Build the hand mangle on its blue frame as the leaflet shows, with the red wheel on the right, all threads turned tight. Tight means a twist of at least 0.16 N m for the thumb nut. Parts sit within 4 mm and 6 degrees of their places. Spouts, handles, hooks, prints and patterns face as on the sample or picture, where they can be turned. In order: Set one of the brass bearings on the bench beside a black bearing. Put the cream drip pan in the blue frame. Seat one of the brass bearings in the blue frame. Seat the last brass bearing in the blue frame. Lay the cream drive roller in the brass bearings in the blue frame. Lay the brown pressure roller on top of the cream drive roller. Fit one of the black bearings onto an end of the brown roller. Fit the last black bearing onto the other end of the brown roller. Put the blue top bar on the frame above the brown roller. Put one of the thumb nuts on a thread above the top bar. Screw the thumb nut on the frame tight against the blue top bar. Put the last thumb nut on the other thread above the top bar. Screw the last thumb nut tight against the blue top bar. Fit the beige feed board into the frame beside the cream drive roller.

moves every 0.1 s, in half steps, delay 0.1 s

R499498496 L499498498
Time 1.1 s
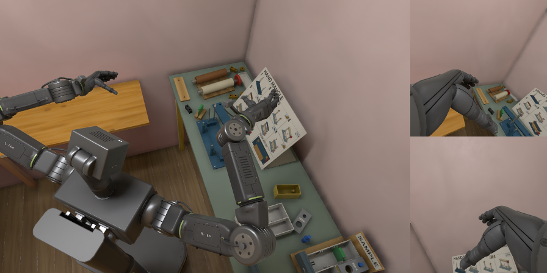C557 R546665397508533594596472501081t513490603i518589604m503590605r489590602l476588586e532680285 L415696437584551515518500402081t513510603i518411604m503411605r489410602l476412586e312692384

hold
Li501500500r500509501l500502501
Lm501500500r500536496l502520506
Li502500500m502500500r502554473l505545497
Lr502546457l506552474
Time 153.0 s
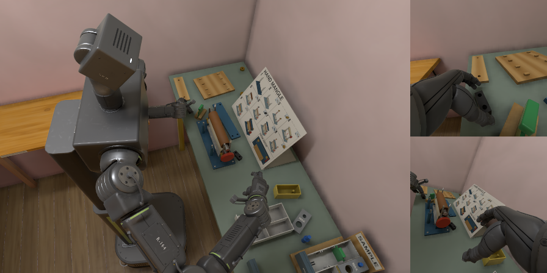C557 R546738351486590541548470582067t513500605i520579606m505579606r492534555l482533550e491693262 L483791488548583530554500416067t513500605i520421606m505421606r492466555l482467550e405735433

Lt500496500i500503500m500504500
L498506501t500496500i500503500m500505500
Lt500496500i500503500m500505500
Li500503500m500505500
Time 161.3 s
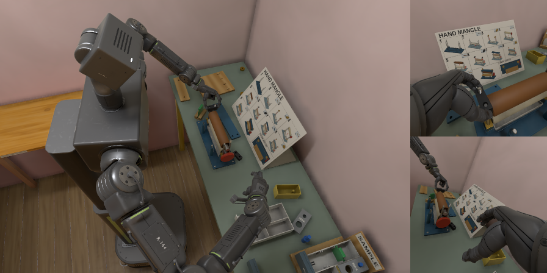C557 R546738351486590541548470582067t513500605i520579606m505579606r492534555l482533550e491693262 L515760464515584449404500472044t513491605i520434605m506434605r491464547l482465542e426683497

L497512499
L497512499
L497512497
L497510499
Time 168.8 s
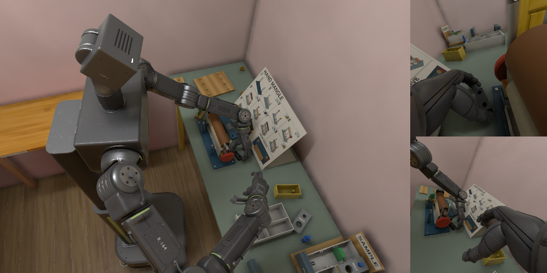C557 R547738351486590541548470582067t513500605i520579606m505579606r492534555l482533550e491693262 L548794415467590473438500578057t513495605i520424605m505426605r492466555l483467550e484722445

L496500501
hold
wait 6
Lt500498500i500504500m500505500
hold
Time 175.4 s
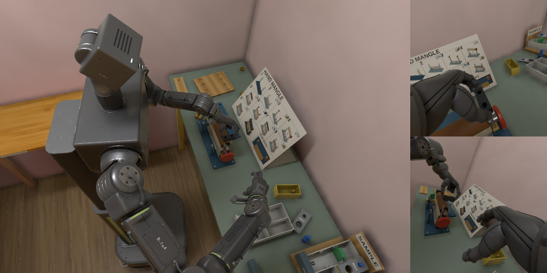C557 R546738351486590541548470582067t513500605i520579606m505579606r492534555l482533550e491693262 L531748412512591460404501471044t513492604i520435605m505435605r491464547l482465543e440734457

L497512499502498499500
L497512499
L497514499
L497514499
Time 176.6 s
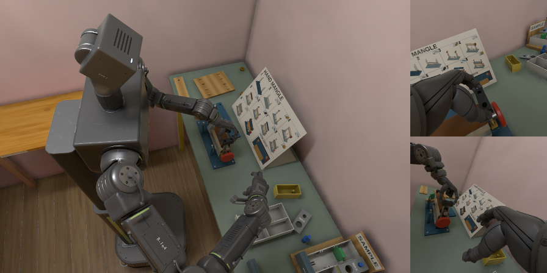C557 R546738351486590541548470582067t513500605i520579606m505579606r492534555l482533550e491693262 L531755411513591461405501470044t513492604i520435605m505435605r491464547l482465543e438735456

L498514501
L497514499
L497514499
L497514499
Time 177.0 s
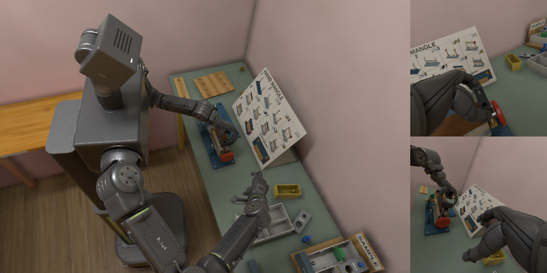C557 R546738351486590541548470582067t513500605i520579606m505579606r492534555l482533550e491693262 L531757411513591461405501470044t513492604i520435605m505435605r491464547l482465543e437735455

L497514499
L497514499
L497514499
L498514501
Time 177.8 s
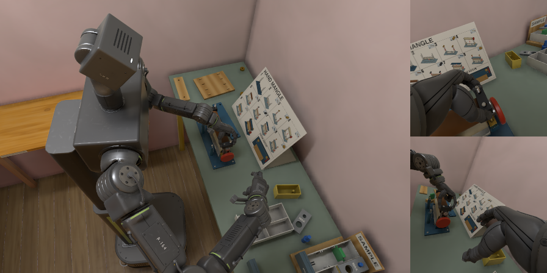C557 R546738351486590541548470582067t513500605i520579606m505579606r492534555l482533550e491693262 L531762411513591461405501470044t512492604i520435605m505435605r491464547l482465543e436735455

hold
hold
hold
L496500501
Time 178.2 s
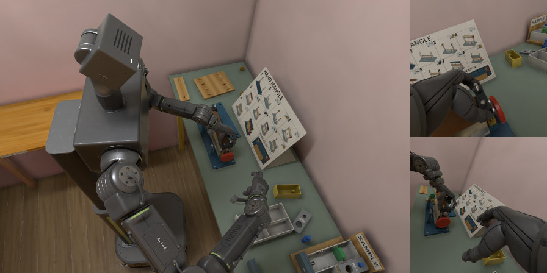C557 R546738351486590541548470582067t513500605i520579606m505579606r492534555l482533550e491693262 L531764411513591461405501470044t512492604i520435605m505435605r491464547l482465543e435736454

hold
hold
L498500501
Lt503474496
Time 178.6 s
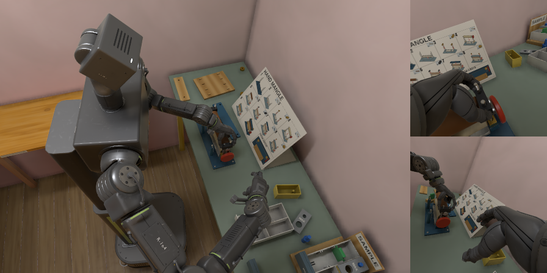C557 R546738351486590541548470582067t513500605i520579606m505579606r492534555l482533550e491693262 L531764411513591461405501470044t512492604i520435605m505435605r491464547l482465543e435735454

hold
hold
hold
Lt501486499i500507499m500507498
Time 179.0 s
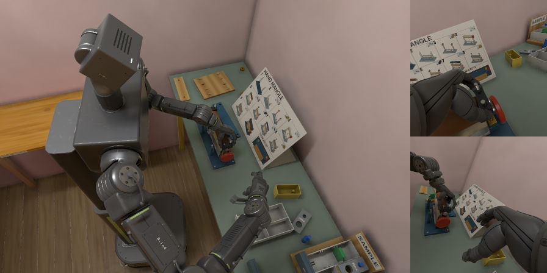C557 R546738351486590541548470582067t513500605i520579606m505579606r492534555l482533550e491693262 L531764411513591461405501470045t513492605i520435605m505435605r491464547l482465543e435735454

L497502499t499500500i500500501m500500501
Lt500501500i500499500m500499500
Lt500501500i500498500m500498500
L498500501t500502500i500498500m500498500
Lt500502500i500497500m500498500
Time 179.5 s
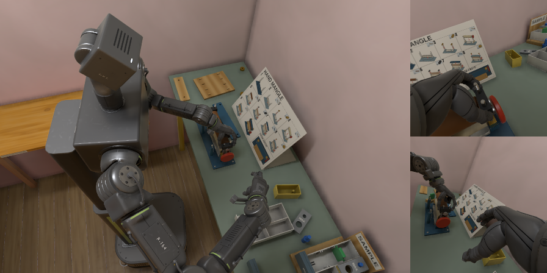C557 R546738351486590541548470582067t513500605i520579606m505579606r492534555l482533550e491693262 L531764411513591461405501470049t513494605i520433606m505433606r491464547l482465543e435736454

Lt500507500i500491500m500491500r500500502l500500501
Lt500510500i500487500m500486500r500501503l501502503
Lt500509500i500487500m500486500r500502506l500502504
Ll500501502
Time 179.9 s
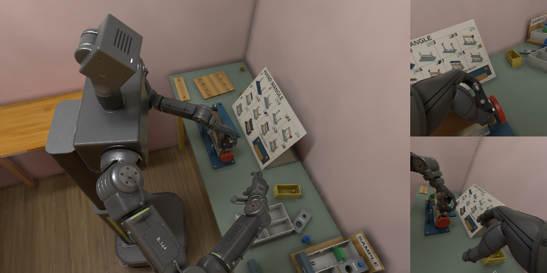C557 R546738351486590541548470582067t513500605i520579606m505579606r492534555l482533550e491693262 L531764411513591461405501470063t513500605i520425606m505425606r491465548l482465544e435736454

Ll501501503
Lr500500502l501501502
L498496501r500500502l501501502
L497490503
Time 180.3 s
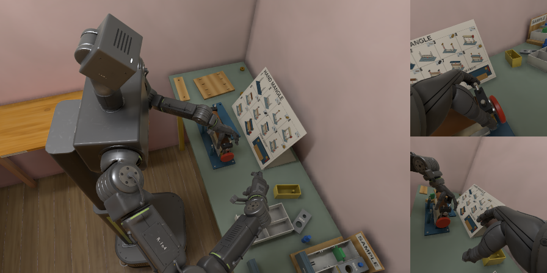C557 R546738351486590541548470582067t513500605i520579606m505579606r492534555l482533550e491693262 L531764411513591461405501470076t513506605i520417606m505417606r491466554l482468548e435736454

L495482510r500500502l500500501
L493470522501498497500e500488523
L492462540504496494500
L489454560505494492500l500499501
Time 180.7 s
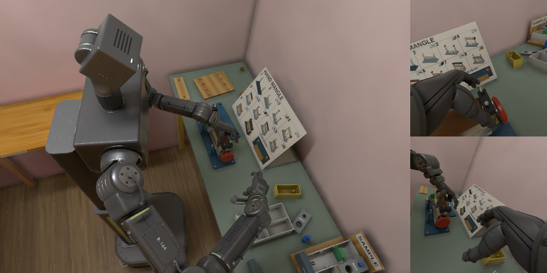C557 R546738351486590541548470582067t513500605i520579606m505579606r492534555l482533550e491693262 L531761413514591462405502470076t513506605i520417606m505417606r491467555l482468549e435735456

L489450583508492486500
L487450601512490481500
L487452618515488477500
L487456629517486477500
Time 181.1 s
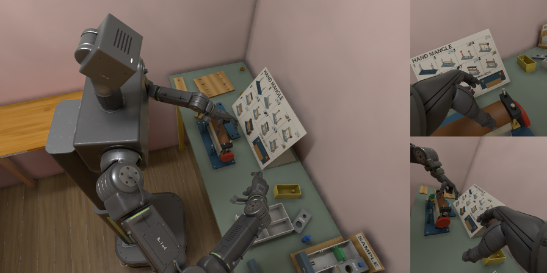C557 R546738351486590541548470582067t513500605i520579606m505579606r492534555l482533550e491693262 L530754426523592467407511465077t513506605i520417606m505417606r491466556l482467550e431730463

L487458635517486477500
L489460639516486479500
L490460641515488484500
L491462640513490489500e466432558
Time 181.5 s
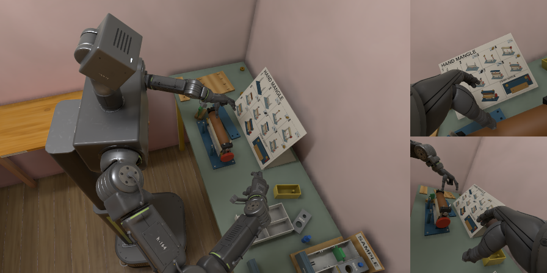C557 R546738351486590541548470582067t513500605i520579606m505579606r492534555l482533550e491693262 L529747448536590477412525460077t513506605i520417606m505417606r491466556l482467550e421723472

L493472633511492496500e475430559
L494488624509494501500e486432554
L494512609507496506500e498442546
L496538596504498511500e508452538
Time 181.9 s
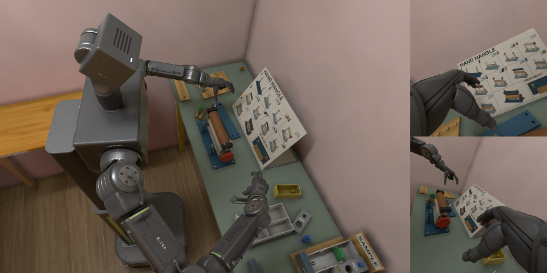C557 R546738351486590541548470582067t513500605i520579606m505579606r492534555l482533550e491693262 L528744470539591483414529458077t513506605i520417606m505417606r491466556l482467550e417712481

L498570578503500518500e522466530
L498598563500500523500e536480523
L498618550500502528500
L499628543499502530500
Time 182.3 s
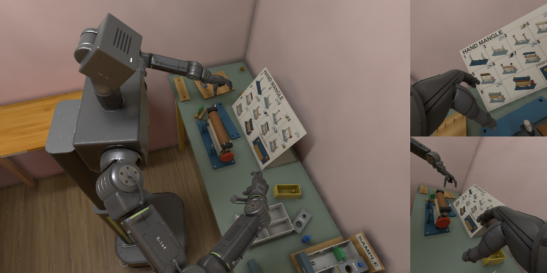C557 R546738351486590541548470582067t513500605i520579606m505579606r492534555l482533550e491693262 L528755482530594484411521459077t513506605i520417606m505417606r491466556l482467550e419705487

L499630537498504529500
L499622530497504527500
L498608524498502522500
L498590516498502516500
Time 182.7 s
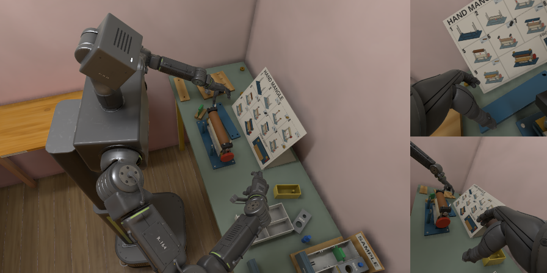C557 R546738351486590541548471582067t513500605i520579606m505579606r492534555l482533550e491693262 L528776488514597482408506461077t513506605i520417606m505417606r491466556l482467550e429707488

L499568509
L499546503500500504500
L498528501501500502500
hold
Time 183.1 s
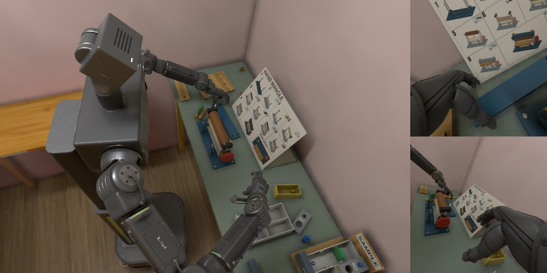C557 R546738351486590541548471582067t513500605i520579606m505579606r492534555l482533550e491693262 L527787490509598480408500461077t513506605i520417606m505417606r491466556l482467550e435710485

hold
hold
hold
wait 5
L497510499t500496500i500503500m500504500
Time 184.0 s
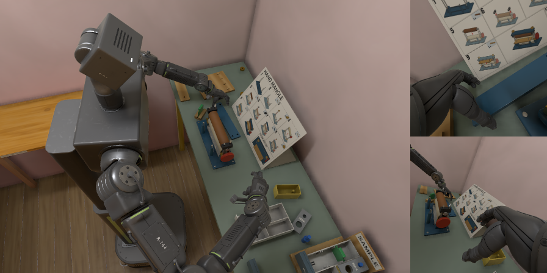C557 R546738351486590541548470582067t513500605i520579606m505579606r492534555l482533550e491693262 L527789490508598481408500461077t513506605i520417606m505417606r491466556l482467550e436711485

L497524499
L499536498t500496500i500503500
L500538500500502500500t500497500i500503500m500504500
L500526500t500497500m500504500
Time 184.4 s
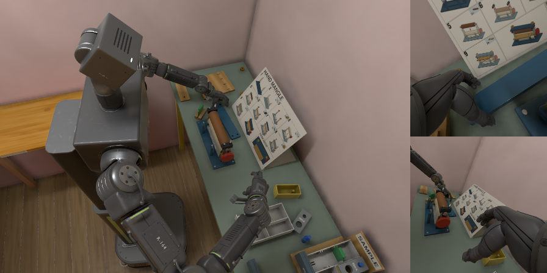C557 R546738351486590541548470582067t513500605i520579606m505579606r492534555l482533550e491693262 L527793490508598481408500461069t513501605i520420606m505420606r491466556l482467550e437713483

L498514501t500497500i500503500m500504500
Lt500497500m500504500
Lt500497500i500503500m500505500
Lt500497500m500505500
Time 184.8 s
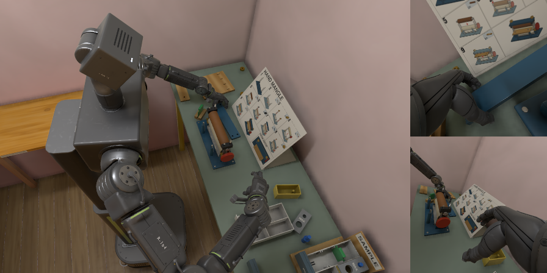C557 R546738351486590541548470582067t513500605i520579606m505579606r492534555l482533550e491693262 L527795490508598481408500462062t513498605i520423606m505424606r491466556l482467550e438714482

Lt500497500i500503500m500505500
Lt500497500m500505500
Lt500497500i500503500m500505500
Lt500497500m500501500
Lt500497500i500502500
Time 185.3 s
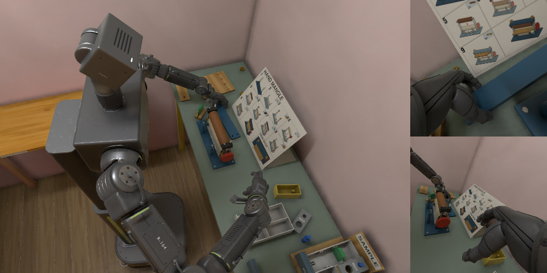C557 R546738351486590541548470582067t513500605i520579606m505579606r492534555l482533550e491693262 L528795490508598481408500462052t513494605i520427606m505431606r491466556l482467550e438714482

Lt500502500i500503500
hold
Li500503500
Li500503500
Lt500501500i500504500
hold
Lt500495500i500502499m500504499
Lt501480498i499509498m500510497r500500498l501500498
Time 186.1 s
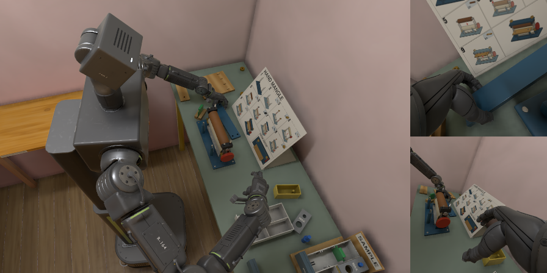C557 R546738351486590541548470582067t513500605i520579606m505579606r492534555l482533550e491693262 L527795490508598481408500462052t513496605i520432606m505430606r491466556l482467550e438714482

Lt502467494i499515497m499516496
Lt502464492i499518497m499516496r500500497
Lt502463491i499520496m499518495l500500498
Lm500519495r500500498
Lr500500498l500500498
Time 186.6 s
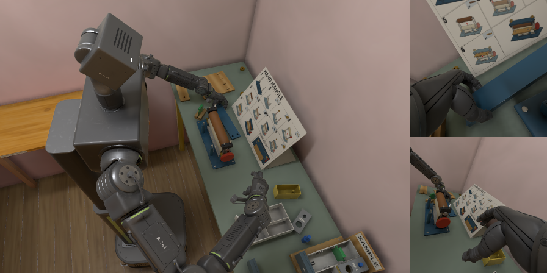C557 R546738351486590541548470582067t513500605i520579606m505579606r492534555l482533550e491693262 L527795490508598481408500462046t513492605i520434605m505434605r492467553l482467548e438714482

Lt503463490r500500498l501500498
hold
Lm499518494r500500498l500499498
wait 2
L500498500499502498500r500499498l500499498
L502498506499504498500
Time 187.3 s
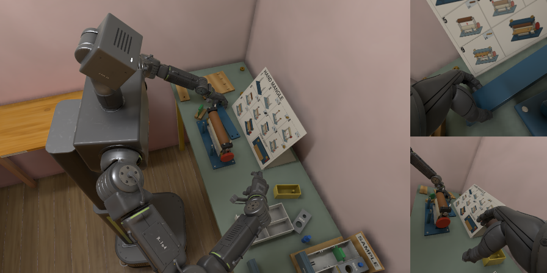C557 R546738351486590541548470582067t513500605i520579606m505579606r492534555l482533550e491693262 L527795490508598481408500462046t513492605i521434605m506434605r492467550l482466544e438714482

L504498511500508500500
L505498519500512500500
L506498528500516500500r500499499
L508498533500518500500
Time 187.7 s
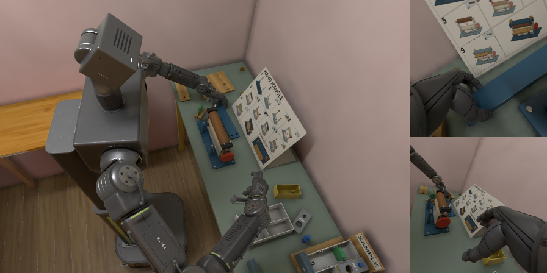C557 R546738351486590541548470582067t513500605i520579606m505579606r492534555l482533550e491693262 L528795492507598480406500466046t514493605i521434605m506434605r492466548l482465543e441713483

L508498538503518501500
L510496537502518499500e533498496
L510496537502518499500e533506492
L511496534502520499500
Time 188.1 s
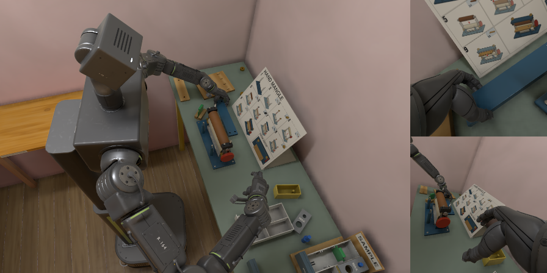C557 R546738351486590541548470582067t513500605i520579606m505579606r492534555l482533550e491693262 L530795497505598480403500476046t514493605i521434605m506434605r492465547l482465543e446711484

L511496530500520500500
L510496526500518500500
L505496519500514500500
L503496514500510500500
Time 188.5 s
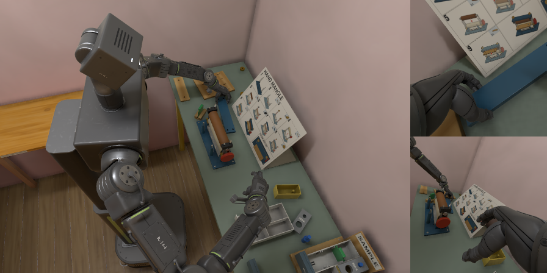C557 R546738351486590541548471582067t513500605i520579606m505579606r492534555l482533550e491693262 L532795502503598479401500486046t514493605i521434605m506434605r492465547l482465543e451713482

hold
L499496503
hold
hold
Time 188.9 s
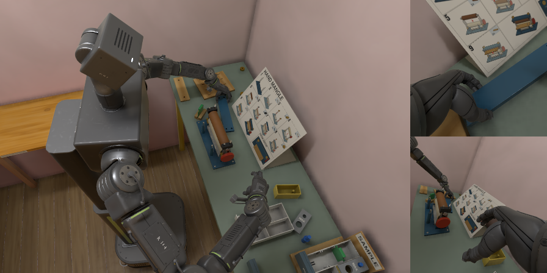C557 R546738351486590541548471582067t513500605i520579606m505579606r492534555l482533550e491693262 L532795504502598479401500489046t514493605i521434605m506434605r492465547l482465543e454713480

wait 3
L499494498
hold
hold
L497496499
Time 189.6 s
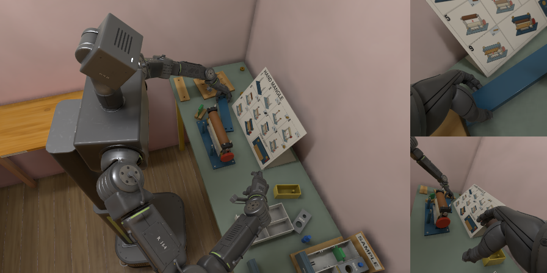C557 R546738351486590541548471582067t513500605i520579606m505579606r492534555l482533550e491693262 L532795504502598479401500489046t513493605i521434605m506434605r492465547l482465543e454713480

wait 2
Lt501480498i499510499m499509498r500499500
Lt501500500i500501500m500501500r500500499
Lt500501500i500499500m500499500r500501500
Lt500501500i500498500m500498500r500501500
Lt500501500i500498500m500498500
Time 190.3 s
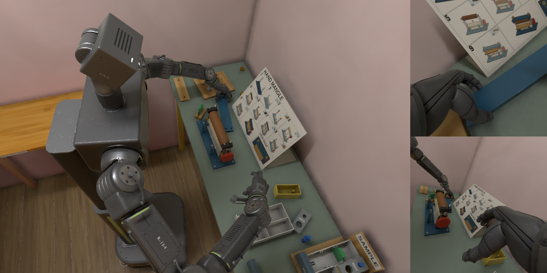C557 R546738351486590541548471582067t513500605i520579606m505579606r492534555l482533550e491693262 L532795504502598479401500489049t513495605i521433605m506434605r492465547l482465543e454713480

Lt500501500i500497500m500497500
Lt500505499i500492500m500492500r500500503l500501503
Lt500507499i500489500m500489500
Lt499505500i499491500r500501506l500502505
Ll500501503
